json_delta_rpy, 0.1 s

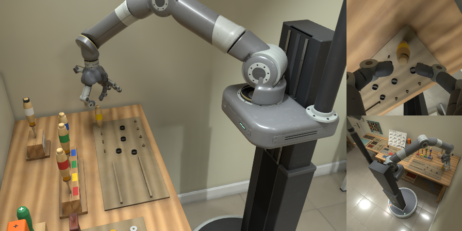R 561 -481 990, 0 0 -100, -73 -68 0, 34, tips 0 -30 158, 30 122 160, 0 28 160, -30 124 157. Base. Camera 631 819 1721, -26 -80 -54, -95 31 1

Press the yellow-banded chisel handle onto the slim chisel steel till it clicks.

{}
